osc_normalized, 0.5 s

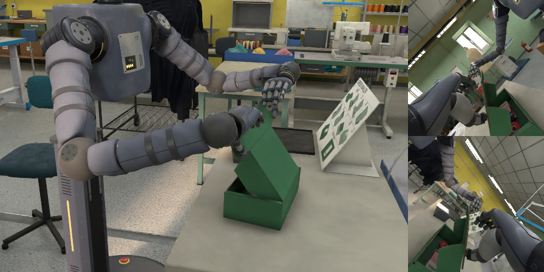R 525 -145 249, 13 65 -75, -11 76 64, 62, tips 14 8 124, 21 85 126, 4 86 125, -13 86 121, -28 88 109. L 525 143 249, 8 -65 -75, 17 75 -63, 62, tips 14 -8 124, 21 -85 125, 4 -85 125, -12 -86 122, -28 -88 109. Base. Camera 769 -1064 591, -34 88 -34, 93 37 2

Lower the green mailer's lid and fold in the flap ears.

[-0.055, -0.072, 0.061, -0.001, 0.000, -0.042, -0.30, 0.000, 0.000, 0.000, 0.000, 0.000, 0.000, 0.000, 0.000, 0.000, 0.000, 0.000, 0.000, 0.000, 0.000, 0.000, 0.000, 0.000, 0.000, 0.000, 0.000, 0.000, -0.30, 0.006, -0.001, 0.003, 0.000, 0.000, 0.000, 0.000, 0.000, 0.000, 0.000, 0.000, 0.000, 0.000, 0.000, 0.000, 0.000, 0.000, 0.000]
